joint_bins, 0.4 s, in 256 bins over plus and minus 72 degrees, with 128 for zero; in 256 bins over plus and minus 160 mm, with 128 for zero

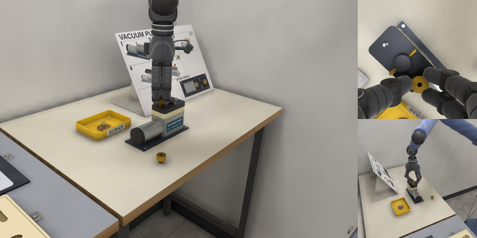R joints 123 23 -119 99 -71 27 13, 786 -90 128, 0 0 -100, -86 51 0, 13, tips 0 -18 176, 15 17 178, -15 17 178. Torso joints 567. Base. Camera 71 351 444, 74 -53 -42, -56 -83 5

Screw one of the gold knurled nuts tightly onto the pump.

123 131 137 127 120 124 202 1 128 128 128 128 128 128 128 128 128 128 128 128 128
